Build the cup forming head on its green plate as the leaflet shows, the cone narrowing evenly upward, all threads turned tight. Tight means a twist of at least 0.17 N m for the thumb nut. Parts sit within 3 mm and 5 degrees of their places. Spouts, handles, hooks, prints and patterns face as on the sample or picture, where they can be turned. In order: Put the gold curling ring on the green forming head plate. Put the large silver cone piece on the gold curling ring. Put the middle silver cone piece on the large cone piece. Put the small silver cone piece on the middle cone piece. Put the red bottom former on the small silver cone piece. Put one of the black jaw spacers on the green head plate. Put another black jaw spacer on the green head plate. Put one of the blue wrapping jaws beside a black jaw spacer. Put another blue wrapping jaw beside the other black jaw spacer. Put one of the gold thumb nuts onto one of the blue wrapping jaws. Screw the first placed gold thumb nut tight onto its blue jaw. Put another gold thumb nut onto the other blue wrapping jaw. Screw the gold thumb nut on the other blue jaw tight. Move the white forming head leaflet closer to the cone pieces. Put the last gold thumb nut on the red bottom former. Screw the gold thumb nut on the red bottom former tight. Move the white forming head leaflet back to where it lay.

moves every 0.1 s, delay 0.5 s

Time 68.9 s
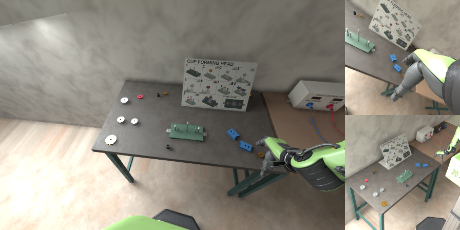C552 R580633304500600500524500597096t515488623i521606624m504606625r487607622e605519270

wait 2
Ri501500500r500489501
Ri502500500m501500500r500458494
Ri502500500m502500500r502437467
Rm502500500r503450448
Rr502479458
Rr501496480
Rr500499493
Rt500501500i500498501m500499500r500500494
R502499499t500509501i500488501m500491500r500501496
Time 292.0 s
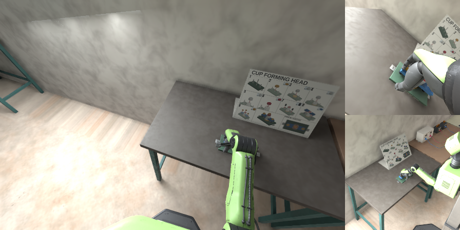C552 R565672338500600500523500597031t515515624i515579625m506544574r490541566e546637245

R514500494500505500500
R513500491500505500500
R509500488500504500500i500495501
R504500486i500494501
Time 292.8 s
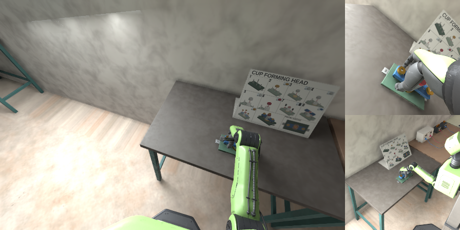C552 R572672342500600500531500595034t515515624i515583625m506544574r490541566e551636247

R481500502500494500500i502498500
R481500508500494500500
R488500516500495500500i501504500
R496500521500497500500i500504500
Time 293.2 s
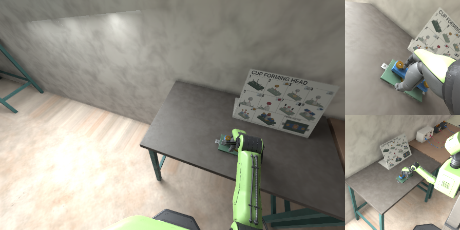C552 R572673337500600500531500595032t515515624i514579626m507544574r490541566e550638243

R504500521
R509500518500501500500i499502500
R512500513500503500500
R514499508500504500500
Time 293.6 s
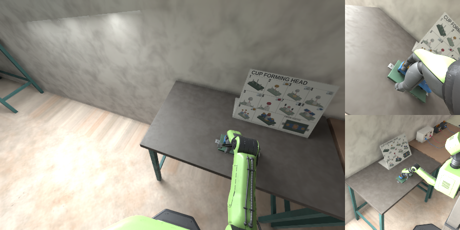C552 R566673338500600500524500597030t515515624i515575626m507544574r490541566e546637245

R511500504500504500500
R508500502
R504500500
hold
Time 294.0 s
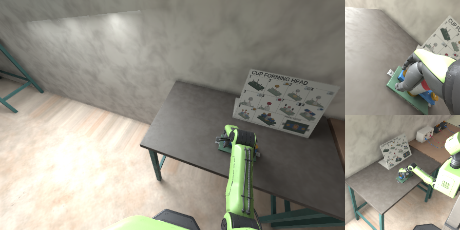C552 R567673346500600500523500597031t515515624i515579626m506544574r490541566e548635252

hold
hold
hold
R498501492
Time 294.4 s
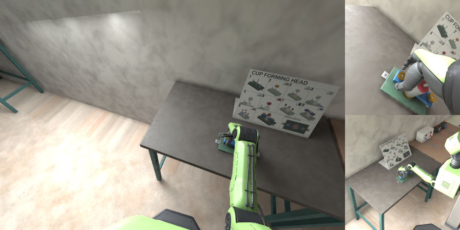C552 R571673348500600500528500596031t515515624i515579626m506544574r490541566e551635253

R496501485500501500500
R501500484500502500500
R507499488500503500500
R507500489500504500500
R504500488i501494500
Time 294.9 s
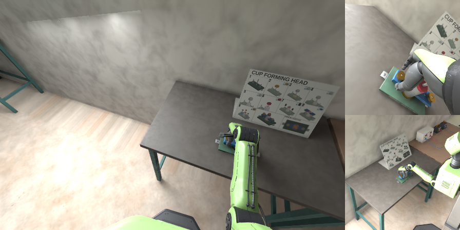C552 R571673346500600500528500596031t515515624i515579626m506544574r490541566e550635252

R498500486i501493500
R493500487500499500500
R487500491500497500500i502493499
R484500496500495500500i501496499
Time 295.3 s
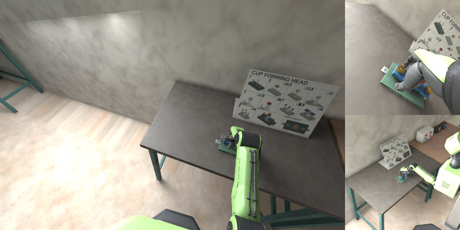C552 R573673341500600500531500595034t515515624i514584626m506544574r490541566e551636247

R481500503500494500500
R482500509500494500500i501502501
R488500516500495500500i501504501
R496500520i500504501
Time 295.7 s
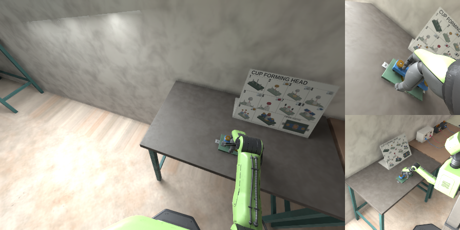C551 R571673336500600500531500595031t515515624i514577625m507544574r490541566e550638242

R504500521
R509500518500501500500
R511499511500503500500i499501500
R510499503500503500500
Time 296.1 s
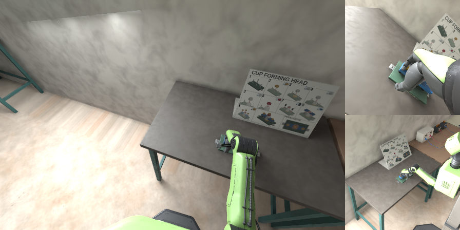C552 R565673339500600500523500597030t515515625i516576625m506544574r490541566e546637244

R506500496500502500500
R502500492
R504500492500502500500
R508500494500503500500
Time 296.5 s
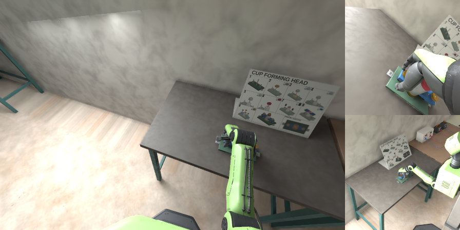C552 R568673346500600500524500597031t515515625i515579626m506544574r490541566e548635251

R510500493500504500500i500496500
R509500493500504500500i500495499
R508500498i500494499
R504500506i501494499
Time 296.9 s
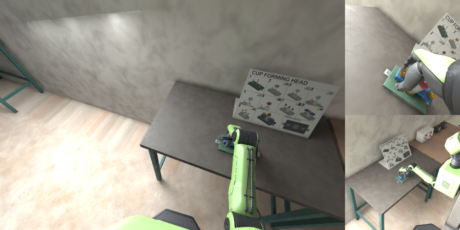C552 R570673344500600500527500596033t515515624i515583626m506544574r490541566e549636249

R494500511500497500500i501496500
R485500510500494500500i500500501
R486500502i500502501
R494499495
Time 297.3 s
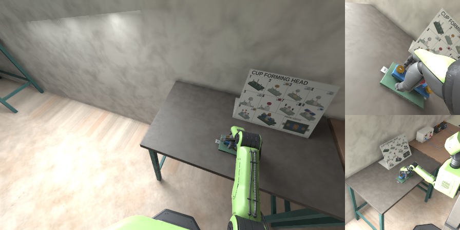C552 R573673342500600500531500595032t515515624i515580625m506544574r490541566e551636248

R503499492500502500500
R508500493500503500500
R510501493500504500500i499497499
R510501493500504500500i499495499
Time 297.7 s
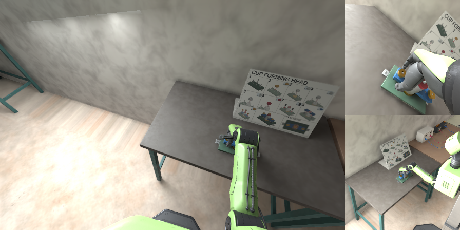C552 R570673345500600500526500596031t515515624i515578626m506544574r490541566e549635251

R508500499i499494499
R505500506i500493500
R498499513500498500500i500495500
R493500516500496500500i500500501
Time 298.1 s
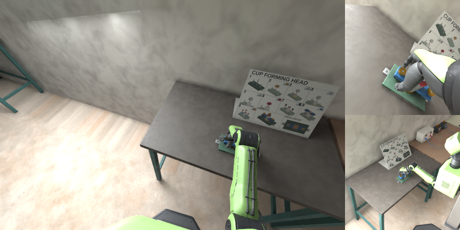C552 R572673343500600500529500596034t515515624i516584626m506544574r490541566e551636248

R493500511i500502500
hold
Ri500501500
hold
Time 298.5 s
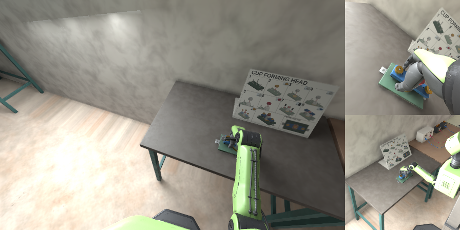C551 R573673345500600500531500595031t515515624i515577625m506544574r490541566e552635251

hold
hold
R500500500500498499500t500505500i500495500
R500500500499496497500
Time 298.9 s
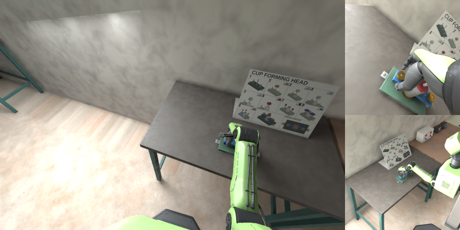C552 R572673347500600500528500596031t515515624i515579625m506544574r490541566e551635253

R499500500499493495500t500505500i500495500
R498500500499490494500t500505499i501495499
R498500500498488492500t500501500i500499500
R498500500498487491500
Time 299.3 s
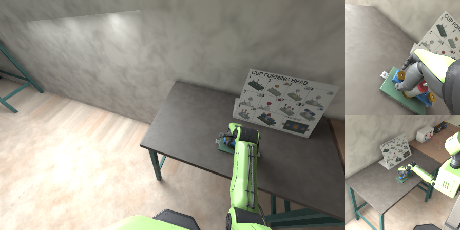C552 R572673347500600500527500596030t515516625i515578626m506544574r490541566e551635253

R498500500499486490500
R498501500500486490500
R498501500500486490500
R498501499501486490500
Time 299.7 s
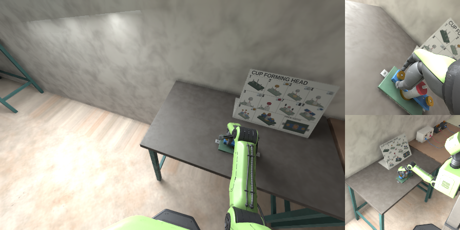C552 R571673347509600499515500599021t515522624i515572625m507544574r490541566e550635253

R498500499502486489500
R498500499502487489500
R498501499502489490500
R498501499502491492500
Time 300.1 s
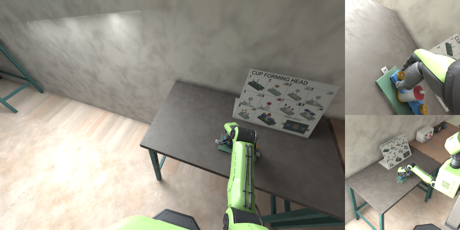C552 R571673347523597501495500600023t515520624i515573626m507544574r490541566e548635253

R499500499501493494500
R499500499501495496500
hold
R500501500501499499500
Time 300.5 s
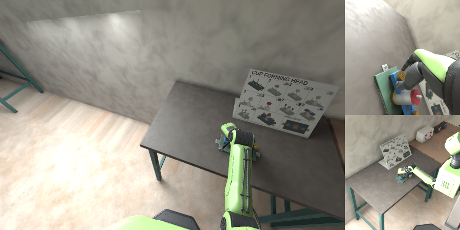C552 R571673347536593509476500597023t515520624i515573626m507544574r490541566e546636250

hold
hold
Rt500504500i500495500
Rt500505500i500494500
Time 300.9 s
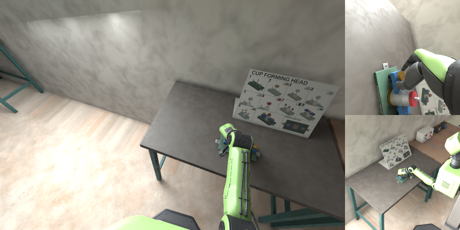C552 R571673347542590514469500595023t515520624i515573626m507544574r490541566e545637248

Rt500505500i500494500
Rt500505500i500494500
Rt499504500i500494500
Rt500505500i500499500
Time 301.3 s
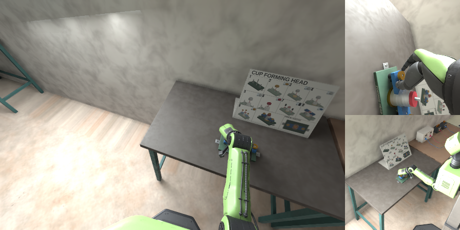C552 R571673347542590514469500595022t515521625i515573626m507544574r490541566e545637248

R500500500t500506499i500499499
Rt501507498i502489497
Rt502522493i504473491m500500498r500500498
Rt503525491i505470489m500500497r500500497
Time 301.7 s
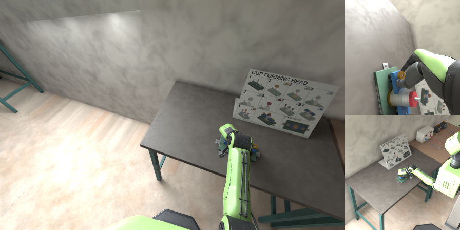C552 R571673347542590514469500595014t515526625i515567626m507544574r490541566e545637248

Rt503527490i505470488m500500497
Rt504529489i506470488m500500497r500500497
Rm500500497r500500497
Rt504533486i505466484m500500497
Rt505536483i508462481m500500497r500500497
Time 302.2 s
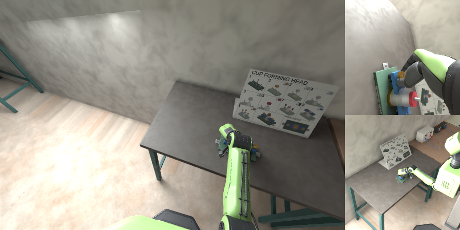C552 R571673347542590514469500595011t515529624i515565626m507544573r490541565e545637248

Rm500500497
R500500500499501501500m500500497r500501497
R500500500499502502500m500500497
R501499500499504504500
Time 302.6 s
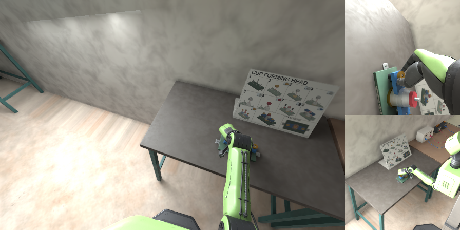C552 R571673347542590514469500595010t515529624i515565626m507544568r490541561e545637248

R501499500498507506500t505540481i508459478m500501498r500501499
R501499501498509508500t506541479i509457476
R502499501498512510500r499501499
R502499501498513511500
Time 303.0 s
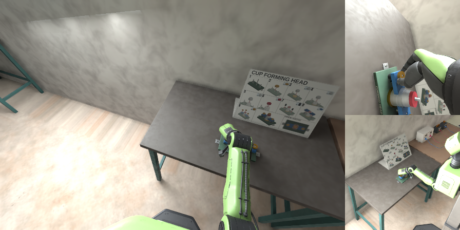C552 R571673347541590513470500595010t515529624i515565626m507544565r490541557e545636248

R502499501498514511500
R503499501499514510500
R503499500499514510500
R503499500500514509500
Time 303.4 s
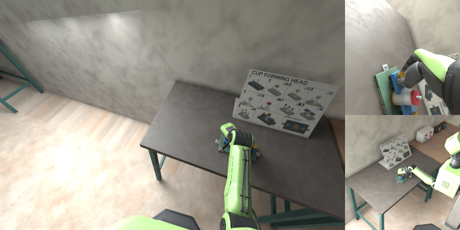C552 R571673347532595507482499598010t513529624i515565626m507545563r490543556e546636251

R503499500500513508500t512542479i508458477
R503499500500511507500
R503500500500508505500
R503500499500505503500
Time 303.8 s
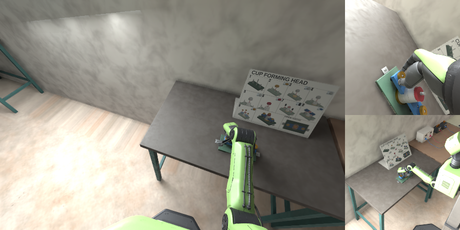C552 R571673348518598500501500600010t511529624i516564625m507545563r489543556e548635253

R502500499
hold
hold
hold
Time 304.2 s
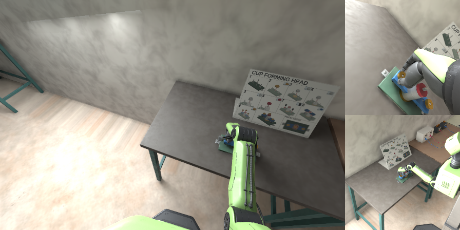C552 R571673348507600499516500599010t513529624i516564625m507545563r489543556e550635253

hold
R502500499500502501500
R502500499501505503500
R502500499501508505500
R502500499502511507500t510542478
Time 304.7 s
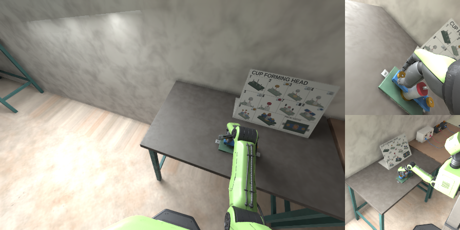C552 R571673348506600499518500598010t514530624i516564626m507545563r489543556e550635253

R503500499503513508500
R503500499503515509500
R503500499503514509500
R502500498503512508500
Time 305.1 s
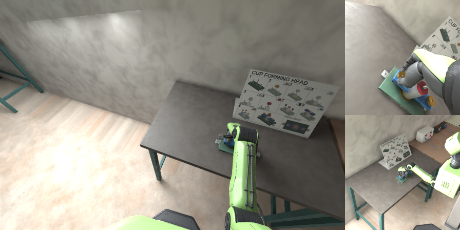C552 R571673348502600500524500597010t514530624i516564626m507545563r489543556e550635253

R502499498503509506500
R502499499502507504500
hold
hold
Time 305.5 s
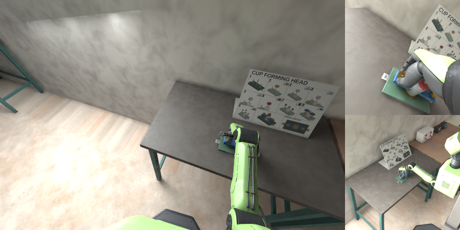C552 R571673348490599504542500591010t516530624i516564626m507545563r489543556e551635252

hold
hold
hold
Rt505522492i503477492
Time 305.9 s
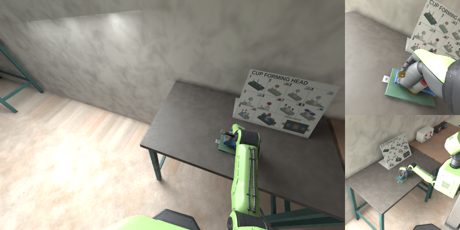C552 R571673348485598509550500586010t515530624i516565626m507545563r489543556e551635250

Rt499500500i500499500
Rt500499500i500502500
R501500499t500498500i500502500
Rt501498499i500503499
Rt500492499i500507499m500499503r500499502
Rt500492500i499508499m500499507r500499505
Rt500495500i499504500m500498507r501499505
Rt500499501i499500501m499500506r501499506
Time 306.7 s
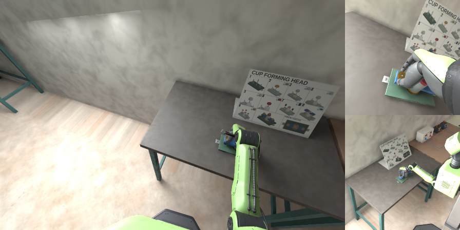C552 R572673348485598509551500586014t515527624i516568626m507545563r489543556e551635251

Ri500498500m499500505r500499505
Rr500499504
Ri500499500m500500502
hold
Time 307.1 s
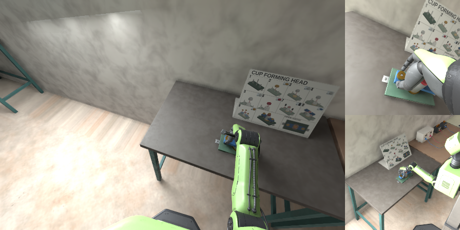C552 R572673347485598509551500586024t515520624i515575625m507543569r490542560e551635250

R500500500500499499500m500500501
R500500500499497498500
R499500500498494497500
R498499501497492495500
R498499501497489493500
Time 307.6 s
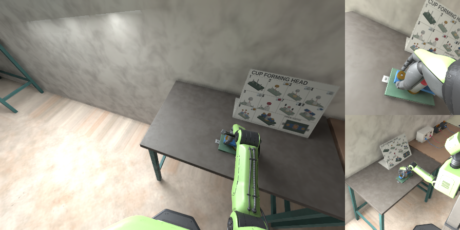C552 R572673347485598509551500586023t515520625i515573625m506543573r490540565e551635251

R499499501497486491500
R498500501497485491500
R498500501497485491500
R498500500497485490500
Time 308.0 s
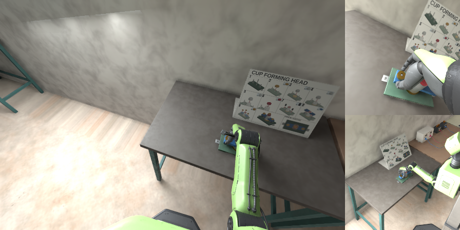C552 R572673347488599506546500589023t515520625i515573626m506543574r490540566e551635251

R498500500498485490500
R498500500499485490500
R498501500499485490500
R498501499499485490500
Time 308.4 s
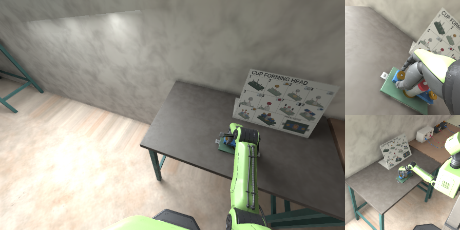C552 R571673348500600500528500596023t515520625i515573626m506543574r490540566e550635253

R498501499500486490500
R498500499501486489500
R498500499502486489500
R498500499502487489500
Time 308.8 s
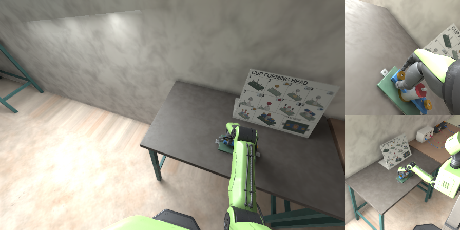C552 R571673348515599499506500600023t515520625i515573626m506543574r490540566e549635253

R498501499502489490500
R499501499502491492500
R499500499502494494500
R499500499501496497500
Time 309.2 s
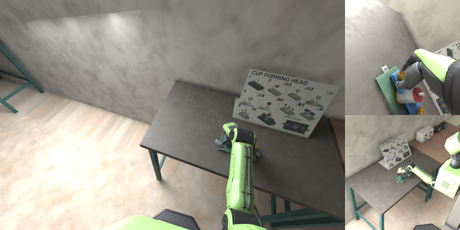C552 R571673347529596504486500599023t515520625i515573626m506543574r490540566e547636251

hold
hold
R500500500500500500500t500505500i500495500
Rt500506500i500494500
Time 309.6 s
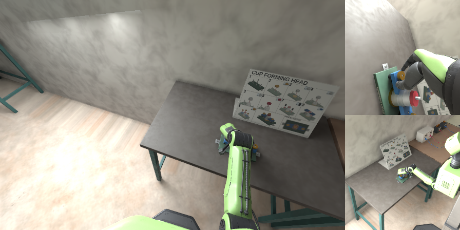C552 R571673347540591512471500596023t515520625i515573626m506543574r490540566e545636248

R500500500t500506500i500494500
Rt500505500i500494500
Rt500505500i500494500
Rt500505500i500499500
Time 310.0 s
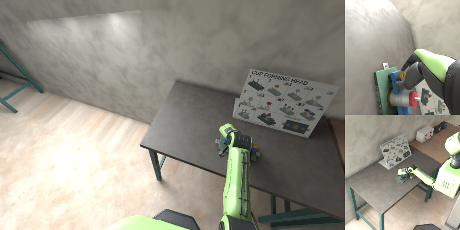C552 R571673347542590514469500595022t515521625i515572626m506543574r490540566e545637248

Rt500508498i501489497
Rt502525491i504473490m500500497r500500498
Rt505538482i508460480r500500497
Rt506541478i509458476m500500497
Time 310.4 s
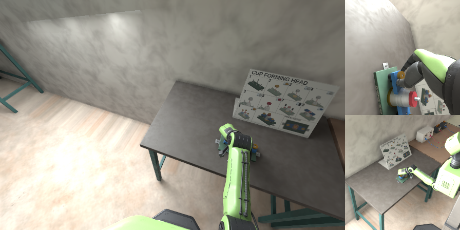C552 R571673347542590514469500595012t515528625i515567626m506543574r490540566e545637248

Rt506542478i509457476m500500497r500500497
Rm500500497r500500497
Rm500500497
Rm500500497r500501497
hold
Rm500500497r500501497
R500500500499502502500
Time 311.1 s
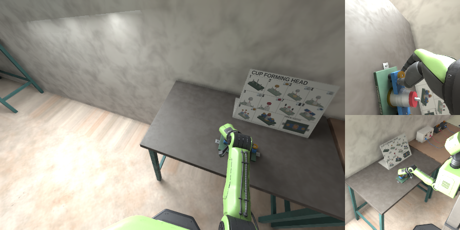C552 R571673347542590514469500595009t515530624i515565625m506543569r490540561e545637248

R501499501499504504500
R501499501498506506500m500501498r500501499
R502499501498508507500
R502499501498511509500
R502499501498513510500
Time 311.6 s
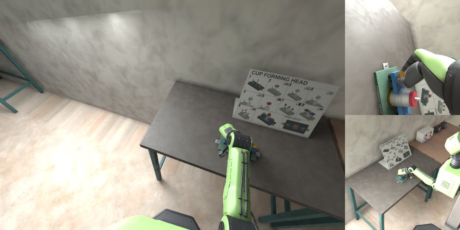C552 R571673347541590513470500595009t514530624i515565625m506543565r490542557e545637248

R503499501498514511500
R503499501499514511500t511542478m500501499r500501500
R503499501499514510500
R504499501499514510500
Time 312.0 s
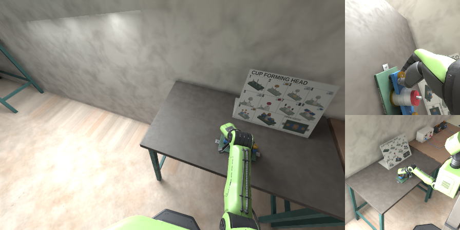C552 R571673347533594507480500598010t512530624i515565625m506544563r490543556e546636251

R504499500500513509500t515543477i508459477
R504499500500511507500
R504500500500508505500
R504500500500506503500
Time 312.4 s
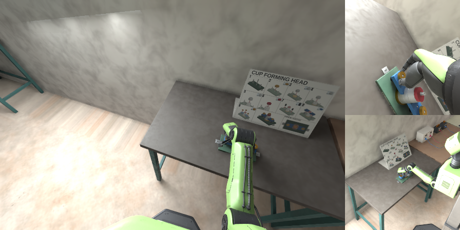C552 R571673348519598501500499600010t509530624i516564625m506545562r490543556e548635253

hold
R504500500500502500500
R504500499500501500500t515543477i508459478
hold
